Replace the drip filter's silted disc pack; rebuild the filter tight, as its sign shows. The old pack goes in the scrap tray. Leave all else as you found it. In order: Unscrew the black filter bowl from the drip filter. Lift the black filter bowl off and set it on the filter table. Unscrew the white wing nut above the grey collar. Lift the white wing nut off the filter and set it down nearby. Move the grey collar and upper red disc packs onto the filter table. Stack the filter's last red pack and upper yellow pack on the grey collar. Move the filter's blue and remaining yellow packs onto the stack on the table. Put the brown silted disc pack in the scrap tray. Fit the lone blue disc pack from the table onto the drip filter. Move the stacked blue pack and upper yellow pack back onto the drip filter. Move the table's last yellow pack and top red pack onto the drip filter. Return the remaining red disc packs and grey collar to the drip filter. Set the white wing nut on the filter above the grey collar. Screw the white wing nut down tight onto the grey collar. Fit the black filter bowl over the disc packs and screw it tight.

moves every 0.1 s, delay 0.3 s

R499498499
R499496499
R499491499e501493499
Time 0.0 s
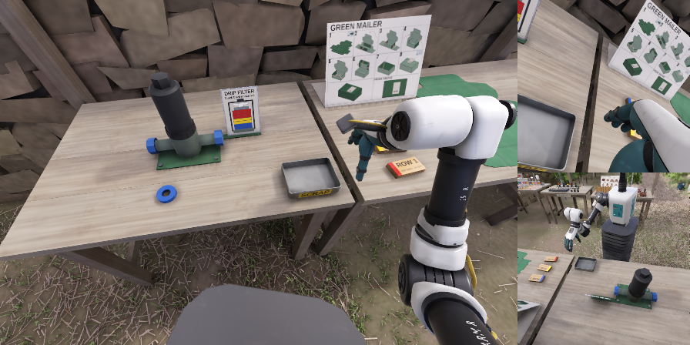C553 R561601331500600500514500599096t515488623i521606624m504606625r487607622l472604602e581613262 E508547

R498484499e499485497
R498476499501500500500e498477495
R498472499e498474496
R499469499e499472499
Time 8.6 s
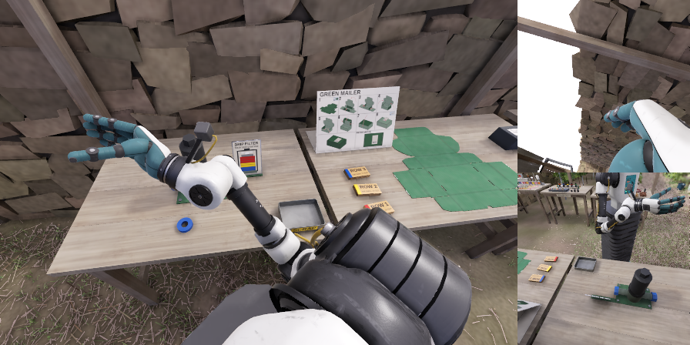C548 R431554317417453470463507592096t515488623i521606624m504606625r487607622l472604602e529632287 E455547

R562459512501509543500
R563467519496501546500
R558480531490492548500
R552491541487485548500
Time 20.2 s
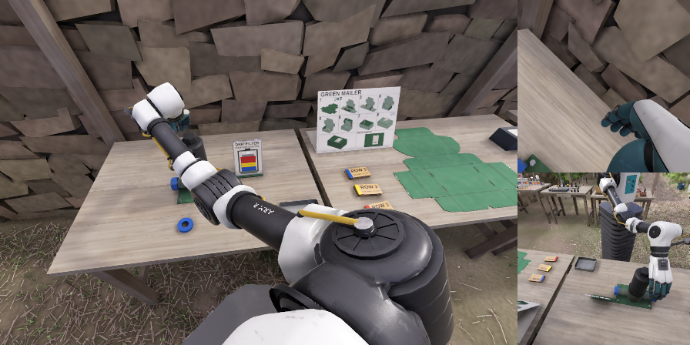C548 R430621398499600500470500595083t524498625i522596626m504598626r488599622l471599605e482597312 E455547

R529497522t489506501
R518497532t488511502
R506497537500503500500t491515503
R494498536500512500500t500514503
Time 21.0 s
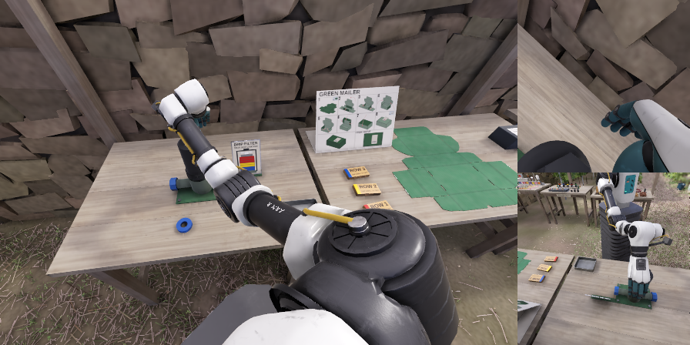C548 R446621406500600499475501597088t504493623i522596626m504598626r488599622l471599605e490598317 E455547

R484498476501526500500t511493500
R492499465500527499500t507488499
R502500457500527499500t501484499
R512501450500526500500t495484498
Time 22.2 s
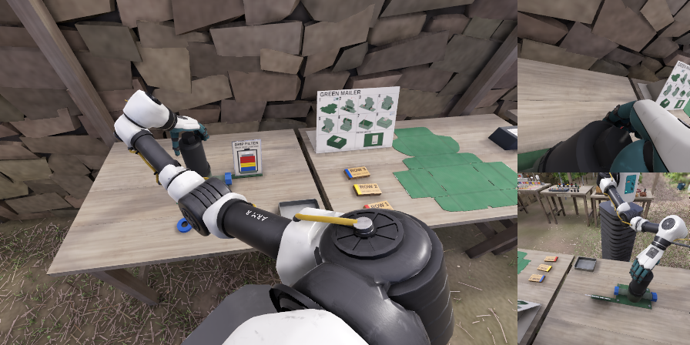C548 R441621389499600500554500584089t515493624i521597626m504598626r488599622l471599605e476595307 E455547

R501497498
hold
hold
hold
Rt500508500i500491500m500491500r500491500l501492503
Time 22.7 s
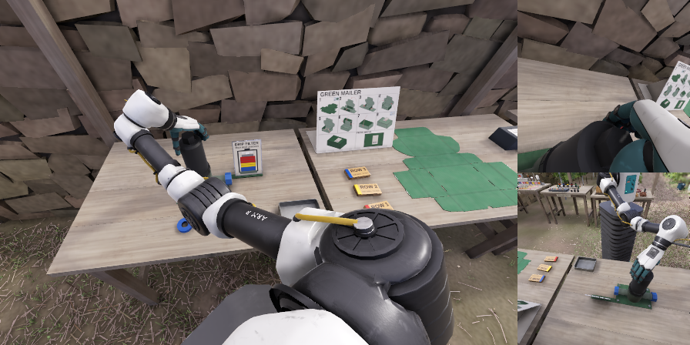C548 R441621389499600500553500585087t515495625i521597626m504598626r488599622l471599605e476595307 E455547

Rt500510500i500490500m500489500r500489500l501491504
Rt500509500i500499500m500496500r500496500
Rt500502500i500499500r500497500
Rt501519501i500490501m500495500
Rt502535498i499479500m501489499
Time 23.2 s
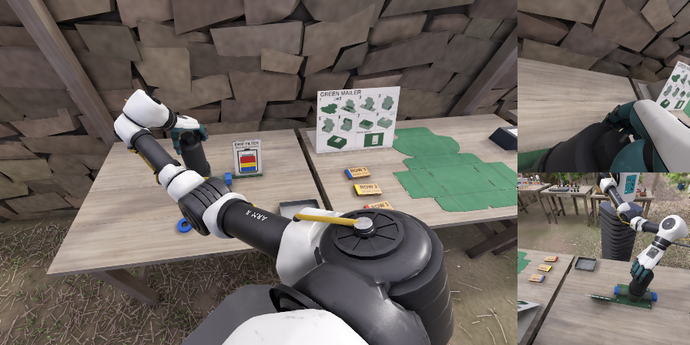C548 R441621389499600500553500585077t515500625i521592626m504592626r488591622l472593608e476595307 E455547

Rt502543495i499476499m501486498
R500495498t502541495i499476499
R500493498500499500500t502541494i499474499m500484499r500498500l500499500
R500492498
R500494498500495500500
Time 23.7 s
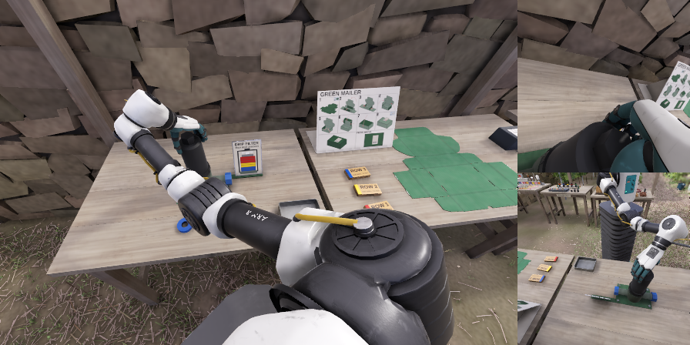C548 R441621389499600500553500585074t515503625i521593626m504593625r488589622l472590609e476595307 E455547

R500495498500485500500m501484498r500494500
R501497498500472500500
R502497498500456500500
R502497498501445500500
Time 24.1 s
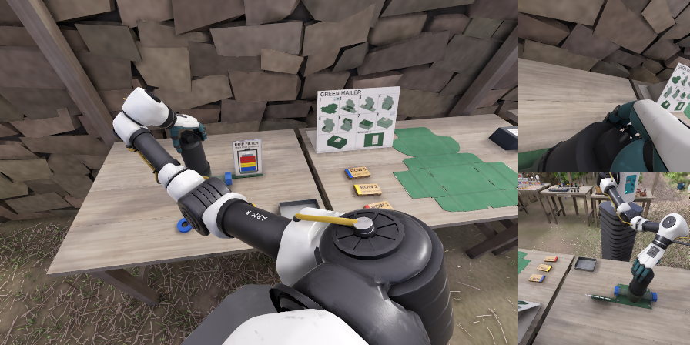C548 R441619388499600500551500586074t515504625i521592626m503593626r487588622l473589609e476595306 E455547

R502497498501439500500
R502497498501437500500
R502497499501438500500
R501497499500439501500
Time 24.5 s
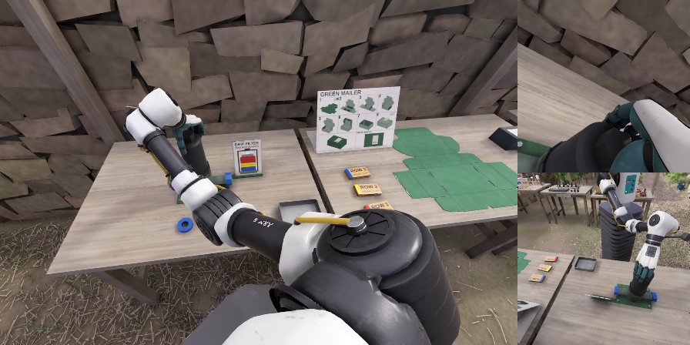C548 R441619388500600499502501600074t515503625i521592626m504593625r487587622l472589609e484605305 E455547

R501497499500445501500
R501496499500454501500
R501496499500466501500t500541493
R500497499500477500500
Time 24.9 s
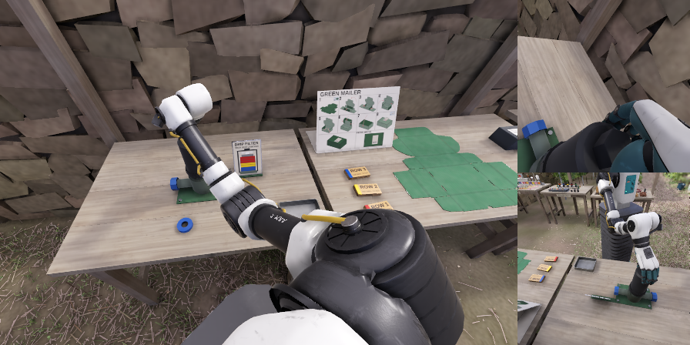C548 R442619388500600500427500568074t516503625i521592626m504593625r487587622l472589609e497608313 E455547

R500497498500489500500
hold
hold
hold
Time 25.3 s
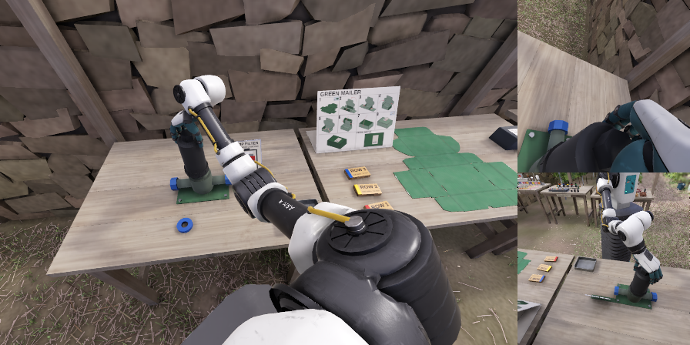C548 R442619388500600500403500525074t515503625i521592626m504593625r487587622l472589609e501602321 E455547

hold
hold
R500498499
R501499499
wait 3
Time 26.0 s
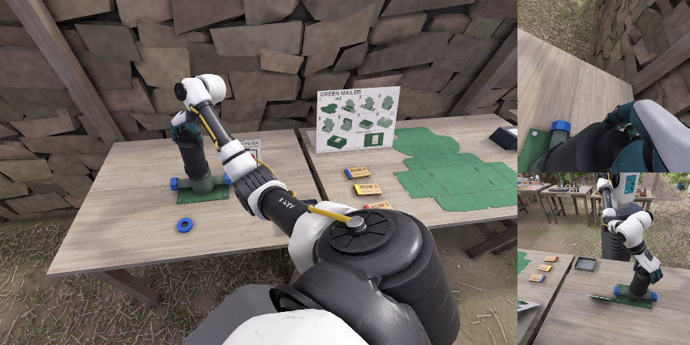C548 R442619388500600500402500522074t515503625i521592626m504593625r487587622l472589609e502601322 E455547

R500483498
R500467498
R500450499
R500444498
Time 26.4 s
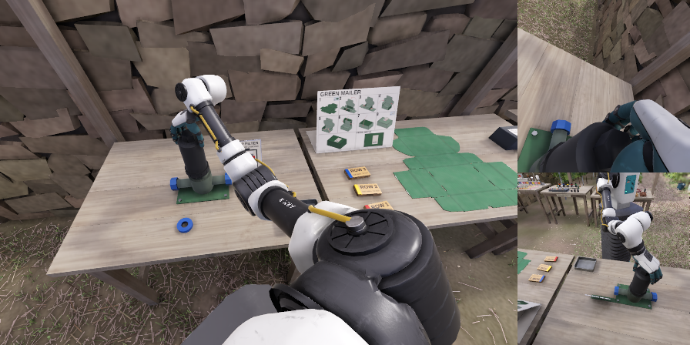C548 R442619389500600500402500522074t515503625i521592626m504593625r487587622l472589609e502601322 E455547

R500439498
R501441498
R506450501500501500500
R514462503500503500500
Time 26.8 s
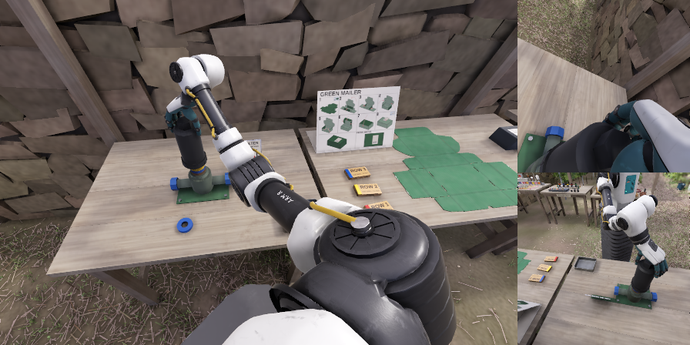C548 R442604389499600500402499522074t515503625i521592626m504593625r487587622l472589609e499595325 E455547

R530477508500506500500
R544488513500510500500
R554497517499512500500
R557498517500513500500
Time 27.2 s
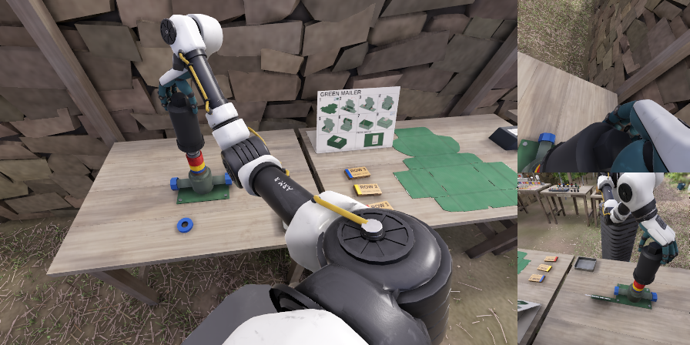C548 R444585389500600500403499523074t515503625i521592626m504593625r487587622l472589609e496584329 E455547

R558498517500513500500
R557498517500513500500t501542494r501495499
R557498518500513500500
R556498517500513499500
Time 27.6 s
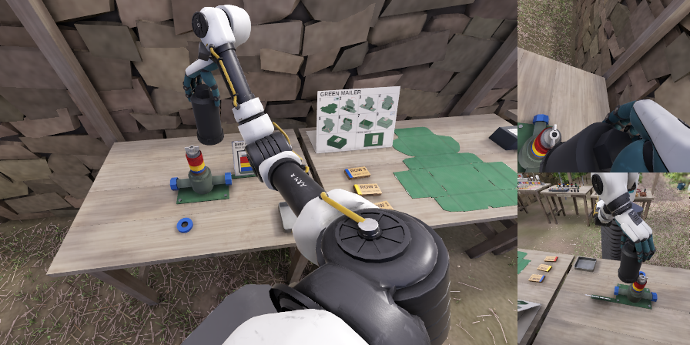C548 R463583396499600500407499537074t515503625i521592626m504593625r487587622l472589609e511586334 E455547

R557497517500513499500r501497500
R558498518500513500500
R558499518500513500500
R557502517500513500500r501495500
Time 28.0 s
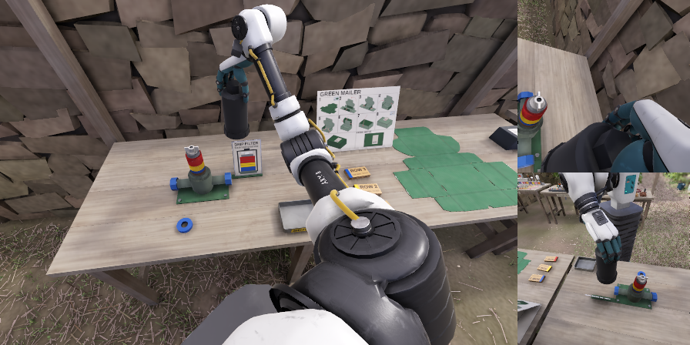C548 R485583403500600500415500553074t515503625i521592626m504593625r487586621l472589609e532585337 E455547

R556509517500513500500
R553518516500513500500
R544532513501511500500
R534543510501508500500
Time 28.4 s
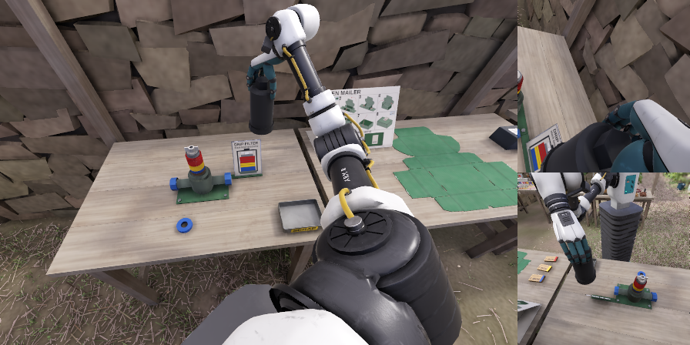C548 R508584411500600500426500567074t514503625i521592626m504593625r488587621l472589609e551581336 E455547

R522553506500505499500
R513557503500503500500
R504561500
R501561499
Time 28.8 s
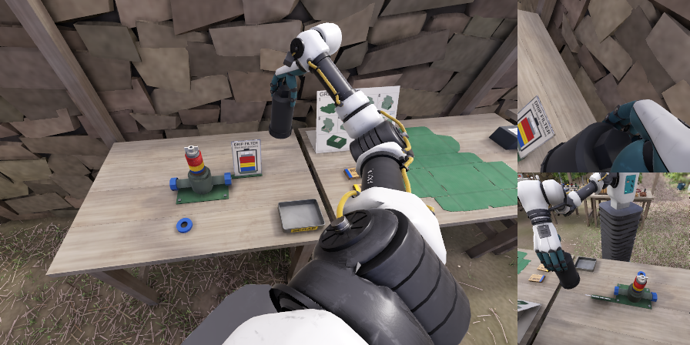C548 R525596417499600500437500577074t514503625i521592626m504593625r488587621l472589609e569576330 E455547

R499561498
R499559498
R499554497
R499546498
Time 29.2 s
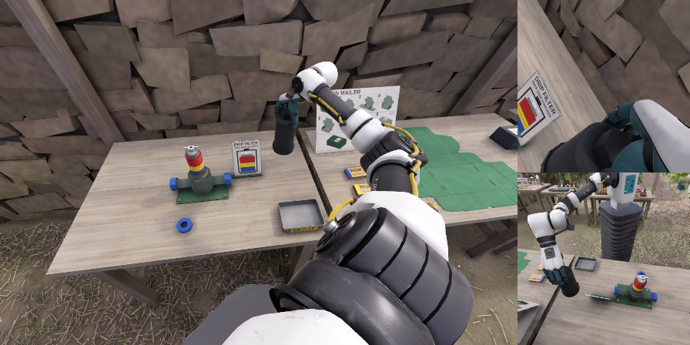C548 R529620418499600499439500579074t514503625i521592626m504593625r488587621l472589609e573581325 E455547

R500535498
R499525499
R499512498
R499503498
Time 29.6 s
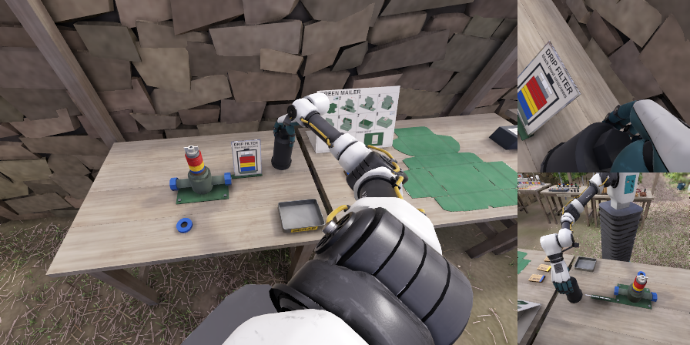C548 R529642418499600499439500579074t514503625i521592626m504593625r488587621l472589609e568593323 E455547

hold
hold
R500498499500500500500
Rt503542494
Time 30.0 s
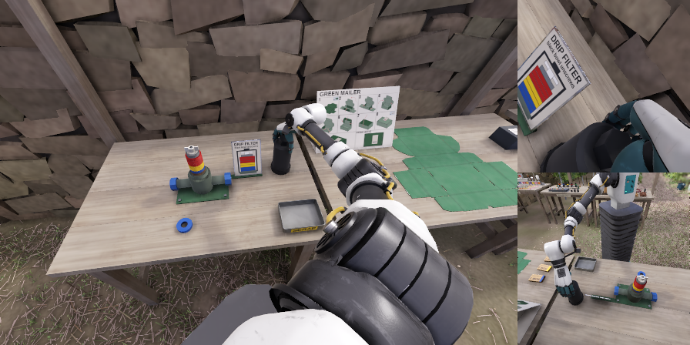C548 R529648419499600500439500579074t514503625i521592626m504593625r488587621l472589609e565596322 E455547

hold
hold
hold
hold
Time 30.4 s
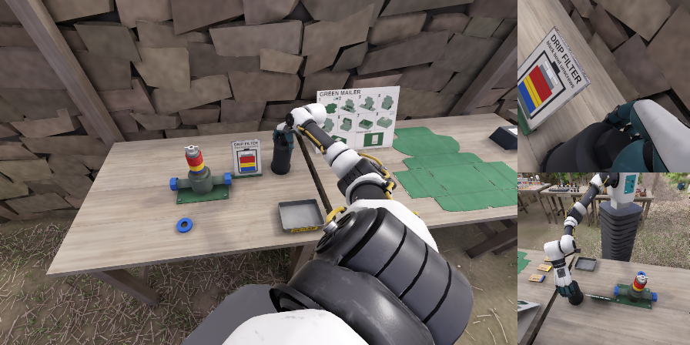C548 R529648419499600500439500579074t514503625i521592626m504593625r488587621l472589609e564596322 E455547

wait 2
Rt502540495i499476499m500486499
R500499498t501520500i499489501m500493500r500498500
R500500498t500499500i500501500m500501500r500501500
Rt500498500i500502500m500502500r500503500l500501500
R500498497t500496500i500504500m500504500r500505500l500503499
R500489498t500489499i500508500m500511500r500519500l500513495
R500477498t500488498i500509499m500512500r500515500
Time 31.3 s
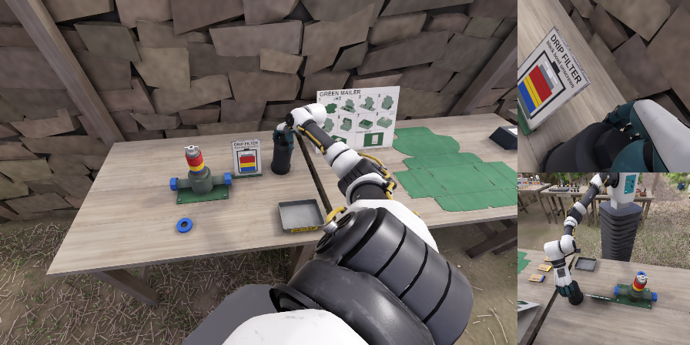C548 R529648419499600500439500579077t515501625i521593626m504594625r488588621l472589609e565596322 E455547

R500466499i500508498m500508499l500511495
R499461498m500503500r500504500
R499463498
R499472498
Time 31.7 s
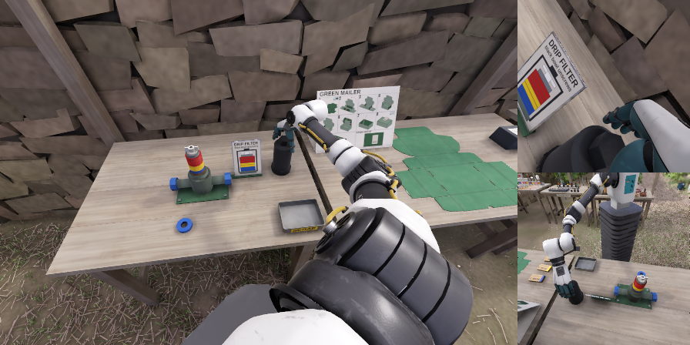C548 R529644418499600500439500579096t515490624i521603625m504606626r488604622l472601604e566594322 E455547

R500484498
R500492499
hold
hold
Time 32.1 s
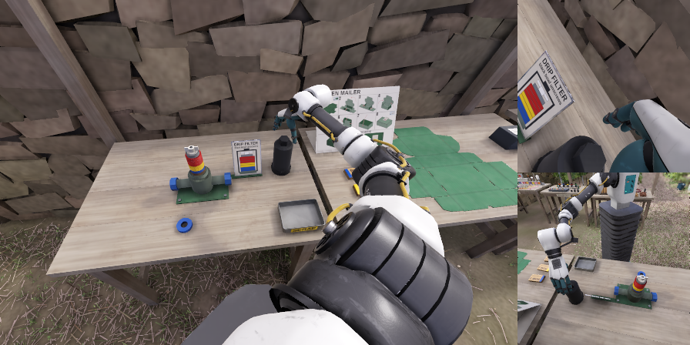C548 R529632418499600500439500579096t515488623i521602625m504607626r488607622l472603603e571588324 E455547

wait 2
Rm500499500
Ri498504499m500486500r500494501l499500500
Ri496504498m501459489r500469498l501483506
Ri495503499m502444466r501439475l505452500
Ri496501499m502454452r502442449l507439473
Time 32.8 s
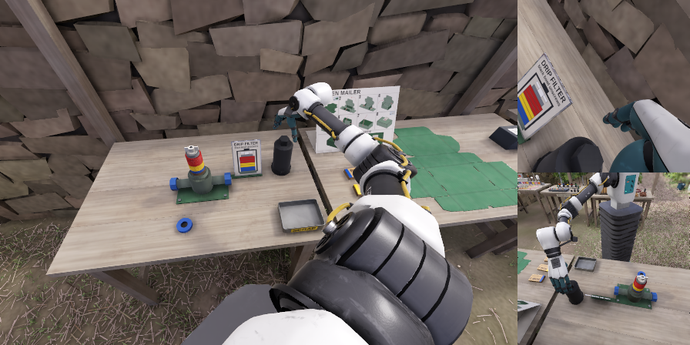C548 R529631418499600500439500579096t515488623i521602625m504607626r488607622l472603603e571587324 E455547

Rm502478462r499467449l505456450
Rr501493469l501486459
Rm500499494l500500480
Rr501501497l500501496
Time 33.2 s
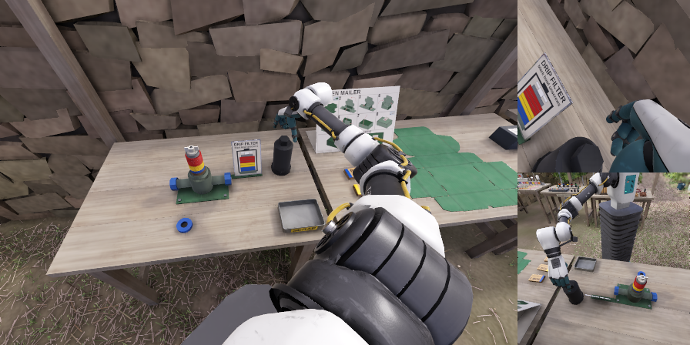C548 R529631418499600500439500579074t515488623i516606624m505549594r489547598l478554603e571587324 E455547

Rl501500498
Rr500500499l500500498
hold
Rl500500499
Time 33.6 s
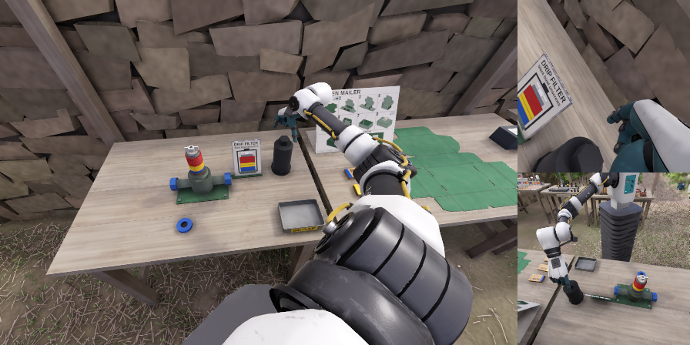C548 R529631418499600500439500579071t515488623i515606623m506543575r490541567l479539561e571587324 E455547

hold
R493497496500499500500t500517502i500481502
R480495492500497499500
R465492487500495499500t500515501i500484501
R452490483500493500500t500510500i500488500
R444489480500492500500t500511500i500490500
R441489479500491500500t500505500i500495500
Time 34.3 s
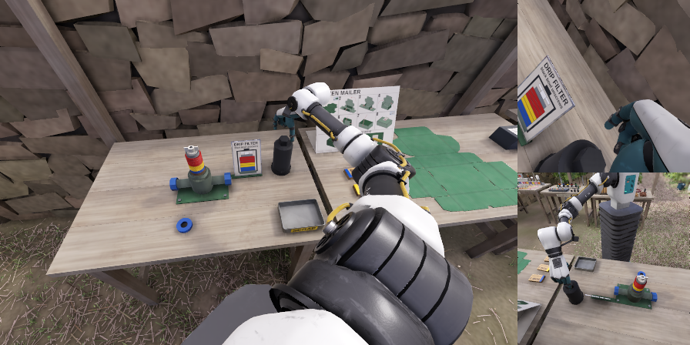C548 R526631417500600500437500578052t515500625i515591625m506543575r490540566l479539560e570588324 E455547

R442489479500491500500t500504500i500497500
R442489479500491500500t500502500
R442489479500491500500
R442489479500491500500t500503500
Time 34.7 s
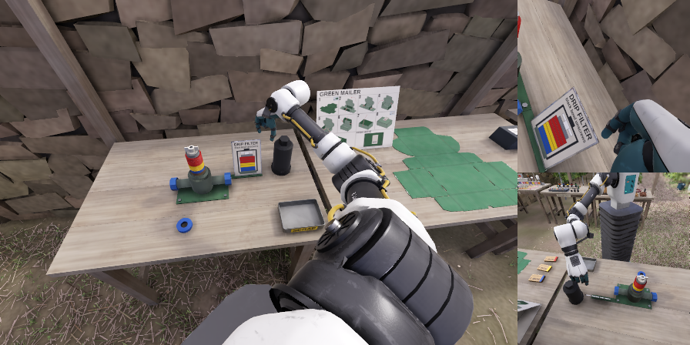C548 R506627411500600500430500571034t515512625i515579625m506543575r490540566l479539560e559597325 E455547

R442489479500491500500t500505499i500493499m500500499r500500499
R443489479500491500500t501500500i500499500m501500500r499500500
R443489479500491500500t500501500i500501500r500500501
R443489479500491500500t500499500r500500501
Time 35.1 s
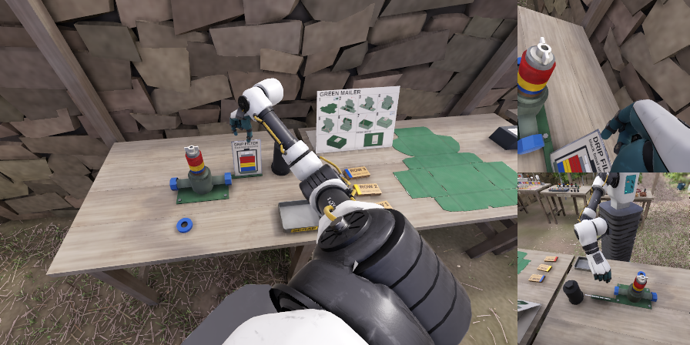C548 R484624403500600500422500562031t515514625i515578625m506543575r490540566l479539560e540605325 E455547

R446491480500492500500
R451493481500493500500m499500500
R461502485501494500500
R476514490501496500500
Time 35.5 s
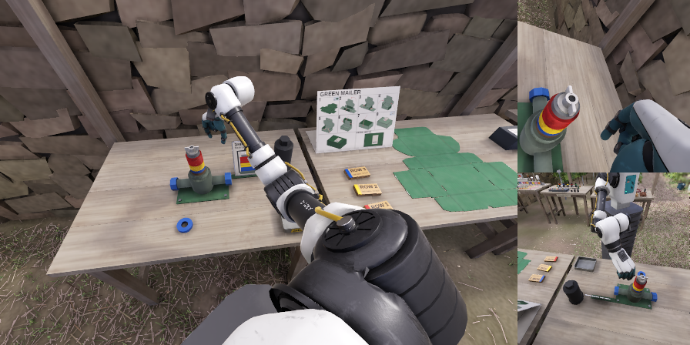C548 R461620395500600500415500552029t515516625i515577625m507543574r490540566l479539560e518607323 E455547

R489521495
R497519498
R500512499500500500500
R500505498
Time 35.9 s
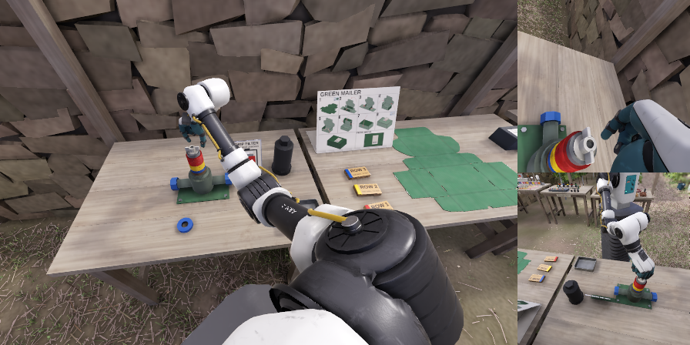C548 R446621390500600500411500545029t515516624i515577625m506543574r490540567l479539560e504606319 E455547

hold
hold
hold
R497496496
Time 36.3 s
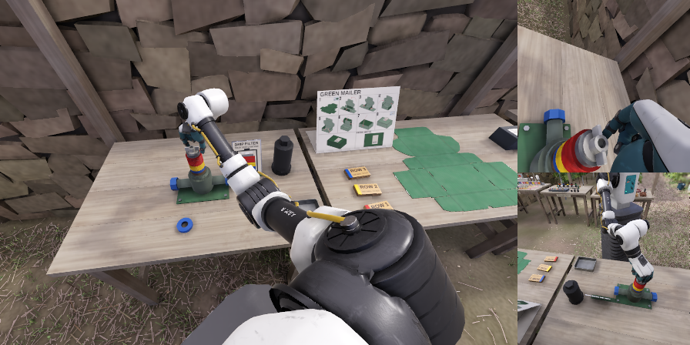C548 R445627390500600500410500544029t515516624i515577625m506543574r490540567l479539560e504608317 E455547

R494494494
R493494492
R495496491
R498498491
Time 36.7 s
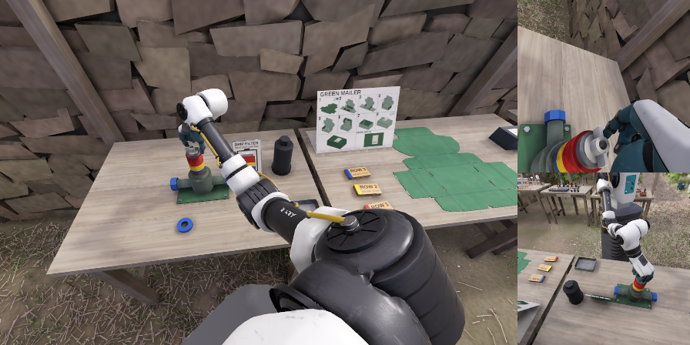C548 R444627389500600500410500544029t515516624i515577625m506543574r490540567l479539560e504608317 E455547

R500498491
R501498490
R501499490
R502499491i500498500
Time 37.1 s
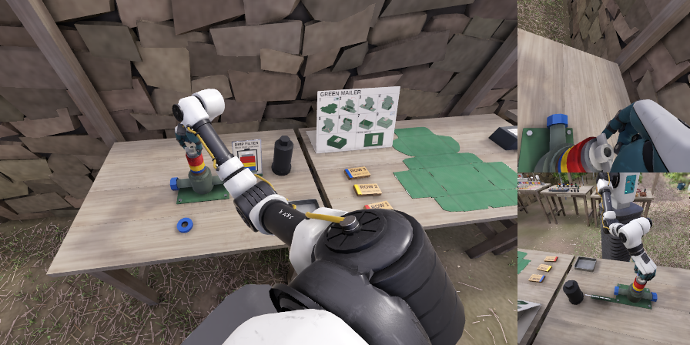C548 R443626387500600500411500545029t515516624i515578625m506543574r490540567l479539560e502609315 E455547

R502498492
R504498493
R504498493i501497500
hold
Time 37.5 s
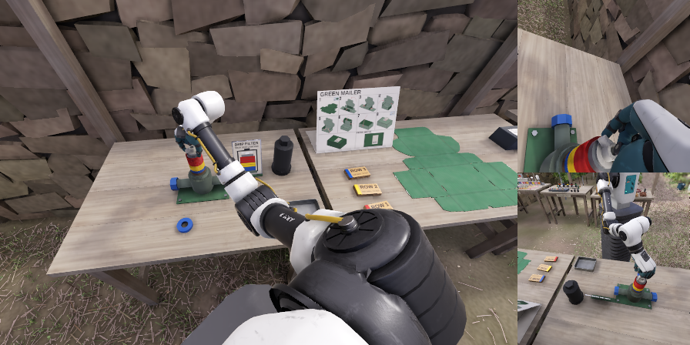C548 R443626384500600500411500545029t515516624i515579625m506543574r490540567l479539560e503611314 E455547

hold
hold
Ri501497500
R501498498i501496500
